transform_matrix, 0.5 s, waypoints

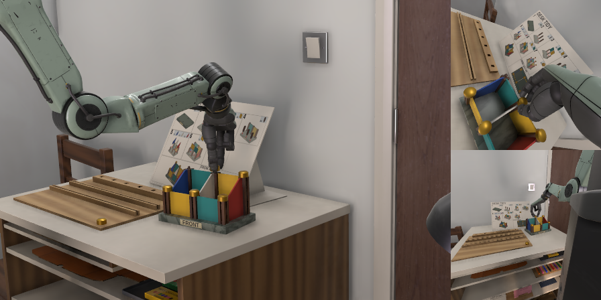R 528 364 145, -1 -1 -100, 17 99 -1, 16, tips 20 38 148, 31 74 150, 8 73 149, -14 52 68. Base. Camera 451 -1491 581, 6 98 -21, 100 -6 -4
matrix: -0.985 0.171 -0.011 0.528 0.171 0.985 -0.012 0.364 0.009 -0.013 -1.000 0.145; gripper: 0.016; thumb: 0.020 0.038 0.148; index: 0.031 0.074 0.150; middle: 0.008 0.073 0.149; ring: -0.014 0.052 0.068
base: 0.000 0.000 0.000

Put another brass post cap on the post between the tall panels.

matrix: -0.985 0.171 -0.011 0.528 0.172 0.985 -0.011 0.364 0.009 -0.013 -1.000 0.142; gripper: 0.002; thumb: 0.022 0.053 0.144; index: 0.029 0.065 0.147; middle: 0.008 0.066 0.146
base: -0.001 0.000 0.000
